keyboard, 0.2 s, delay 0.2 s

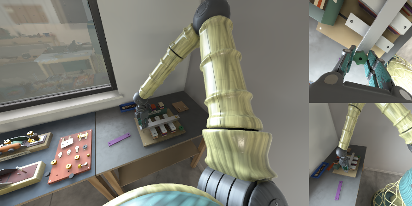R -83 648 553, 0 100 0, 61 0 -79, 35. Base. Camera 758, 0 63 77, 100 0 0

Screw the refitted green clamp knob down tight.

> a1 w1 e25 x10
